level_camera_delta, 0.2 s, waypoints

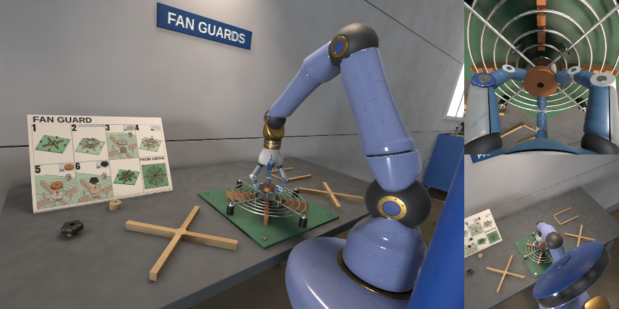R 164 320 807, 5 100 0, -77 4 63, 46, tips 0 -33 138, 26 15 132, -25 15 132. Base. Camera 395, 3 25 97, 99 -10 0

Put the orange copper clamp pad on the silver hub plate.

R500509500499500500486t500523489i474486482m524485483 B500500500
